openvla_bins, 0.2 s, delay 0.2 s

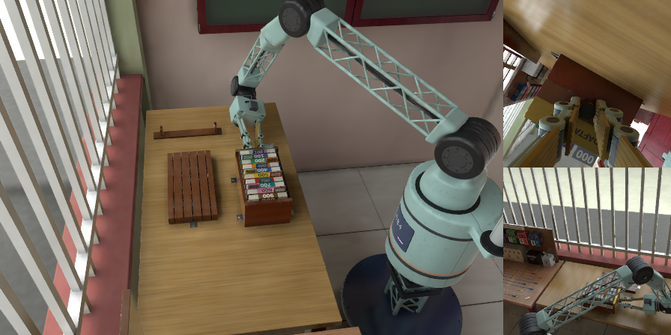R 12 -56 1649, 14 81 -57, 90 13 41, 22. Base. Camera 1156, 2 -72 -69

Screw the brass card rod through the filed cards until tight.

128 128 128 136 179 92 28 128 128 128
